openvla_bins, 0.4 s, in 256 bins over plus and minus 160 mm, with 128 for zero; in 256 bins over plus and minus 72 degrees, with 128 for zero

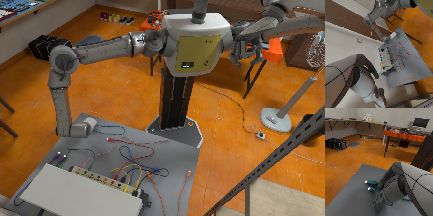R -462 124 1081, -46 48 74, 34 -68 65, 0, tips 18 40 122, 19 62 123, 7 47 77, -11 43 69. L 285 -146 613, 8 94 34, 100 -9 2, 16, tips 16 -28 122, 17 -73 124, 7 -47 80, -11 -43 71. Base. Camera 923, 4 -65 -76

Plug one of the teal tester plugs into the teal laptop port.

142 115 100 129 120 119 0 127 123 130 127 132 131 128 128 124 128 129 124 128 128 128 128 128 128 40 128 128 128 128 128 128 128 128 128 128 128 128 128 128 128
